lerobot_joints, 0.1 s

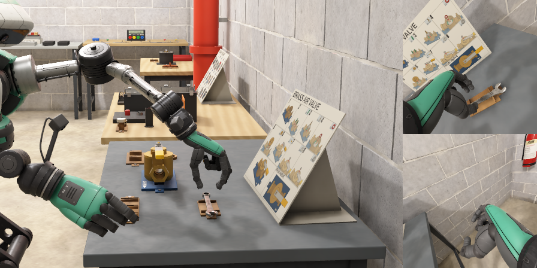R joints 114 126 -107 122 68 -31 79, 436 -509 138, 66 45 -60, 57 -82 0, 25, tips 16 19 106, 16 75 108, 6 43 74, -10 40 66, -21 39 60. L joints 112 4 -113 70 74 -59 75, 631 -65 69, 0 -1 -100, -100 0 0, 32, tips 15 -23 124, 24 -70 125, 6 -70 125, -10 -41 66, -22 -40 59. Torso joints 222. Base. Camera 472 -1676 534, 8 98 -20, 100 -8 0
{"right_j1.pos": 114.5, "right_j2.pos": 125.6, "right_j3.pos": -107.1, "right_j4.pos": 122.4, "right_j5.pos": 68.5, "right_j6.pos": -30.7, "right_j7.pos": 78.9, "right_grip.pos": 26, "right_thumb_x.pos": 16.5, "right_thumb_y.pos": 19.3, "right_thumb_z.pos": 106.5, "right_index_x.pos": 16.2, "right_index_y.pos": 74.7, "right_index_z.pos": 108.1, "right_middle_x.pos": 6.0, "right_middle_y.pos": 43.2, "right_middle_z.pos": 74.0, "right_ring_x.pos": -9.7, "right_ring_y.pos": 39.9, "right_ring_z.pos": 65.8, "right_little_x.pos": -21.5, "right_little_y.pos": 38.9, "right_little_z.pos": 59.6, "left_j1.pos": 111.5, "left_j2.pos": 4.2, "left_j3.pos": -113.4, "left_j4.pos": 69.5, "left_j5.pos": 73.5, "left_j6.pos": -58.8, "left_j7.pos": 75.4, "left_grip.pos": 33, "left_thumb_x.pos": 15.3, "left_thumb_y.pos": -23.2, "left_thumb_z.pos": 124.0, "left_index_x.pos": 23.9, "left_index_y.pos": -69.9, "left_index_z.pos": 125.1, "left_middle_x.pos": 6.3, "left_middle_y.pos": -70.4, "left_middle_z.pos": 125.2, "left_ring_x.pos": -9.9, "left_ring_y.pos": -40.6, "left_ring_z.pos": 66.4, "left_little_x.pos": -21.6, "left_little_y.pos": -39.5, "left_little_z.pos": 59.3, "t1.pos": 222.2, "forward.pos": 0.0, "left.pos": 0.0, "turn_left.pos": 0.0}

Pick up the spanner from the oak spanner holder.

{"right_j1.pos": 114.4, "right_j2.pos": 125.5, "right_j3.pos": -107.4, "right_j4.pos": 122.2, "right_j5.pos": 68.3, "right_j6.pos": -30.4, "right_j7.pos": 78.9, "right_grip.pos": 26, "right_thumb_x.pos": 16.5, "right_thumb_y.pos": 19.6, "right_thumb_z.pos": 106.7, "right_index_x.pos": 16.1, "right_index_y.pos": 74.6, "right_index_z.pos": 108.1, "right_middle_x.pos": 5.8, "right_middle_y.pos": 43.4, "right_middle_z.pos": 73.7, "right_ring_x.pos": -9.7, "right_ring_y.pos": 39.8, "right_ring_z.pos": 65.8, "right_little_x.pos": -21.4, "right_little_y.pos": 39.0, "right_little_z.pos": 59.8, "left_j1.pos": 110.8, "left_j2.pos": 2.8, "left_j3.pos": -114.8, "left_j4.pos": 68.0, "left_j5.pos": 73.6, "left_j6.pos": -58.5, "left_j7.pos": 76.1, "left_grip.pos": 34, "left_thumb_x.pos": 15.4, "left_thumb_y.pos": -22.9, "left_thumb_z.pos": 124.1, "left_index_x.pos": 23.9, "left_index_y.pos": -70.0, "left_index_z.pos": 125.2, "left_middle_x.pos": 6.2, "left_middle_y.pos": -70.6, "left_middle_z.pos": 125.2, "left_ring_x.pos": -9.9, "left_ring_y.pos": -40.6, "left_ring_z.pos": 66.6, "left_little_x.pos": -21.3, "left_little_y.pos": -39.5, "left_little_z.pos": 59.3, "t1.pos": 223.4, "forward.pos": 0.0, "left.pos": 0.1, "turn_left.pos": 0.0}
